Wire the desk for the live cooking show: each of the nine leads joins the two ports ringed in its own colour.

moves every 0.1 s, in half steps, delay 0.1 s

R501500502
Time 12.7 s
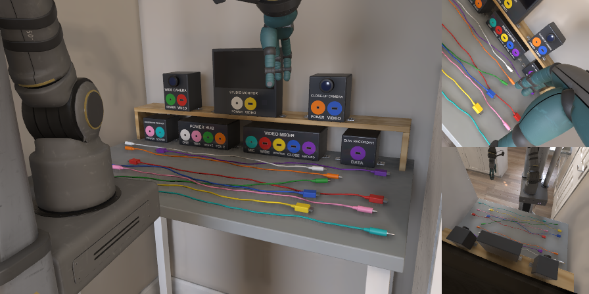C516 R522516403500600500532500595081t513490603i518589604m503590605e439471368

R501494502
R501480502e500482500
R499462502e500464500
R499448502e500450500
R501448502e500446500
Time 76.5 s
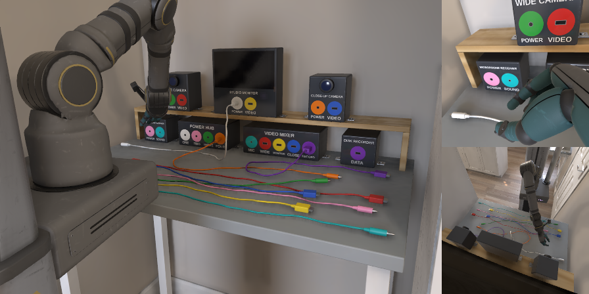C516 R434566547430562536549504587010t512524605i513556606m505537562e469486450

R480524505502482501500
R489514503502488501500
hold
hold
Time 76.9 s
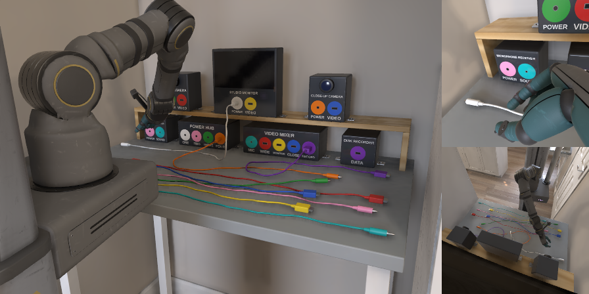C516 R432569548427562530541504591010t512524605i513556606m505537562e473493450

hold
hold
B501501499
B505508490
B513521474
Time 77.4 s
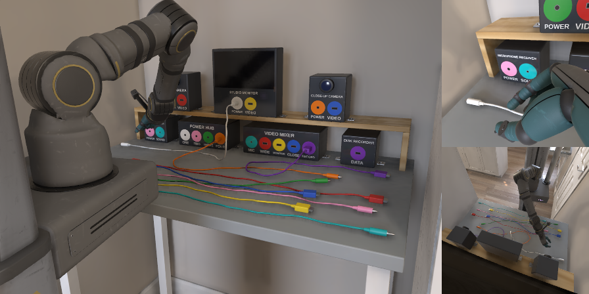C516 R432569548427561530541504591010t512524605i513556606m505537562e474494451

R497502503 B521533460
B524539453
B522536456
B516526468
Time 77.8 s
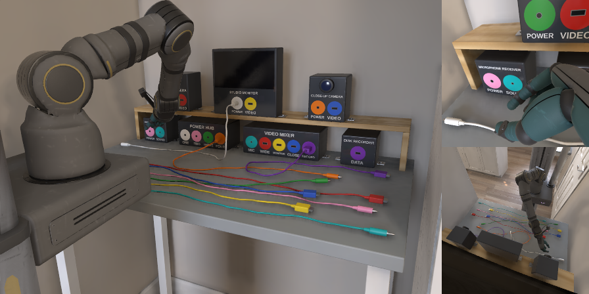C516 R440570560431562538551504586010t512524605i513556606m505537562e471494458

B508511486
hold
hold
hold
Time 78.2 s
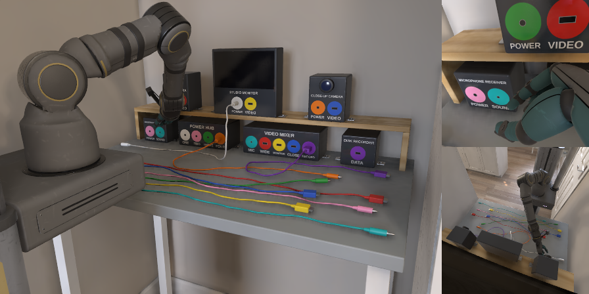C516 R444569564433561541555504584010t512524605i513556606m505537562e471494460

hold
hold
hold
R462504502500492500500
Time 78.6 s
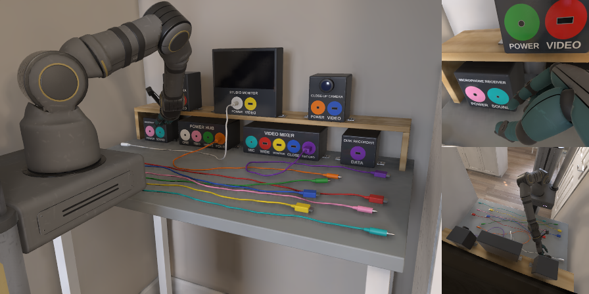C516 R444569564433561541555504584010t512524605i513556606m505537562e471494460

R422512505500484500500
R392518507500478500500
R389522510500478500500
R414532517500482500500
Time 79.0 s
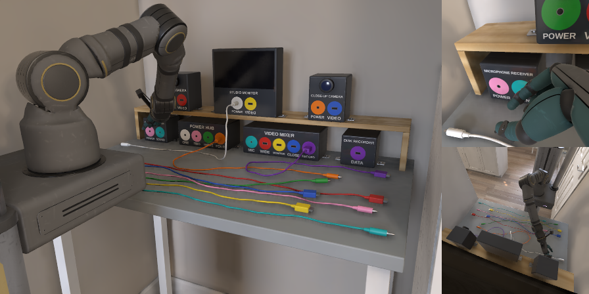C516 R432572564429562535547504588010t512524605i513556606m505537562e468495463

R445542526500488500500
R477544529
R497540526500496500500
R505528518
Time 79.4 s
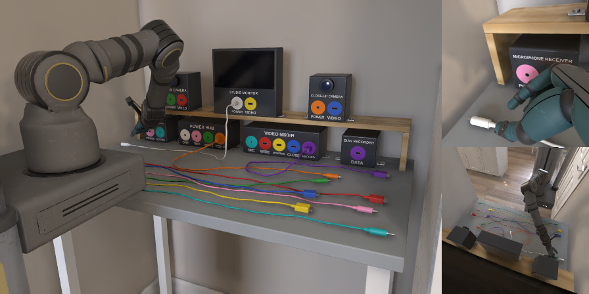C516 R422578568427562530541504591010t512524605i513556606m505537562e465503469

R509516511
hold
hold
R502500501
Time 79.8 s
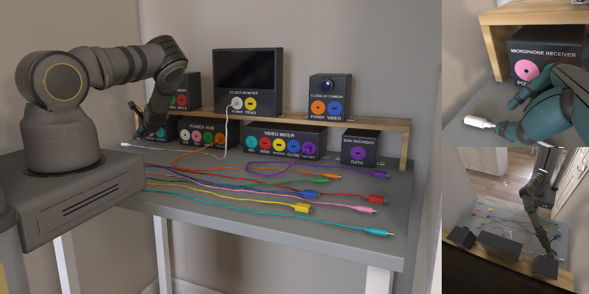C516 R423581570427562529540504592010t512524605i513556606m505537562e467511469

hold
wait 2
R486510506
R471522513
R460530518500498500500
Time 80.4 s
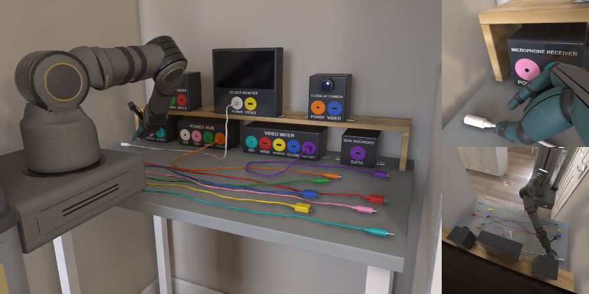C516 R422582571427562530540504591010t512524605i513556606m505537562e467511469

R460532518
R469528514500498500500
R478524511
R488516507
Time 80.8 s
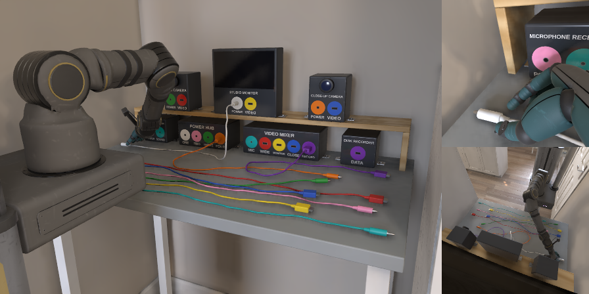C516 R415588574427562529539504592010t512524605i513556606m505537562e461516474

R493510504
R498504501
hold
hold
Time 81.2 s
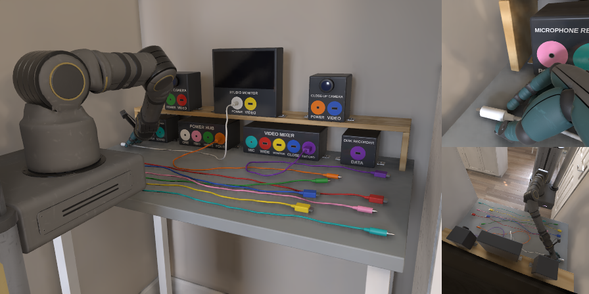C516 R415589574427562529539504592010t512524605i513555606m505537562e460517475

Rt500506500i500494500
hold
Rt500507500i500493500
Rt500506499i500493499
Rt500501499
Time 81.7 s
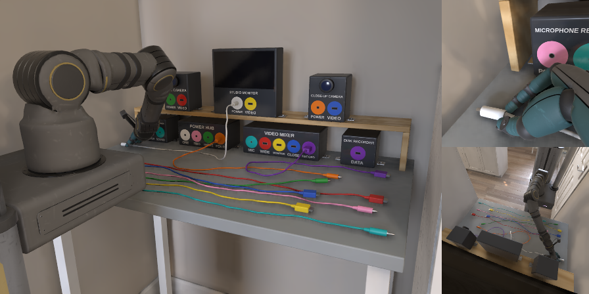C516 R414589574427562529539504592002t513529605i513551606m505537562e459517475

Rt500505498i501494498m500500499
Rt501508497i502492497m500500497
Ri501494498
R500498500t500509498i501494498m500500497
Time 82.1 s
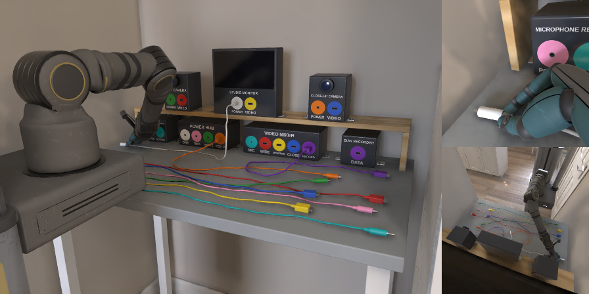C516 R414589574427562529539504592000t513531604i514547605m505537560e459517475

R502494501t499506499i500496499m500500497
R502486501t499504499
R502474499t500503499i500497499m500500498
R501468498
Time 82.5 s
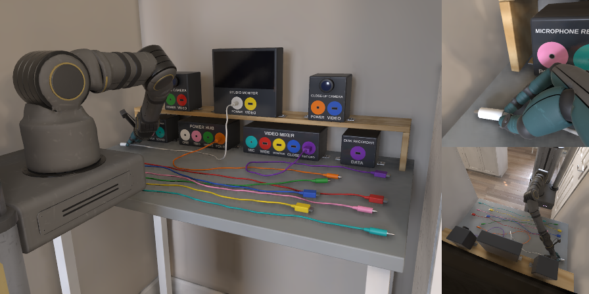C516 R414587574427562529539504592000t512531604i513547606m505537557e460515475

R500470500
R500476500t501504499
R500484500
hold
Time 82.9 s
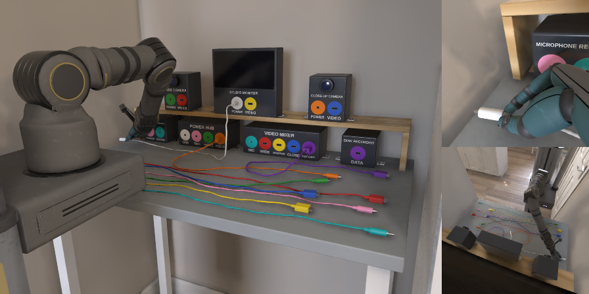C516 R414583574427562529539504592000t513531604i513548606m505537557e460512474

R501494498
hold
hold
hold
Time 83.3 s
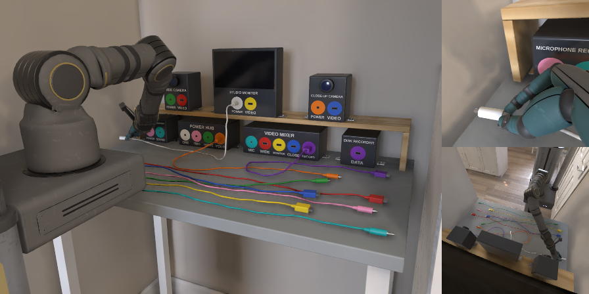C516 R414583574427562529539504592000t513531604i513548606m505537557e460511474

R492474485
R488452470501502502500
R494442463501514502500
R512448466501526504500
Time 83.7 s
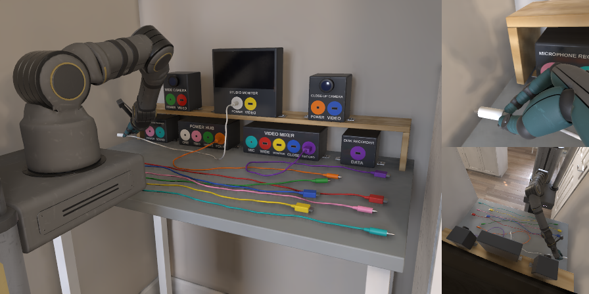C516 R413578572426561529540504592000t513531604i513548606m505537557e459505474

R526454474501538504500
R539460480502546507500i501496499
R543466481502550507500
R545470480502550507500
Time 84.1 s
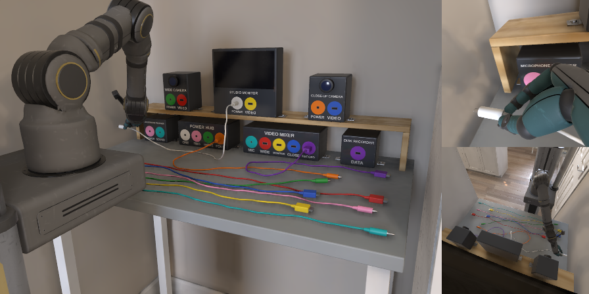C516 R418570567433558547561505579000t513531604i514548606m505537557e446485473

R546474478501550504500t501505498i501494498
R548480476501552504500t501506498
R549484474501552504500t501507498i501493498m500500499
R549488472501552504500m500500498
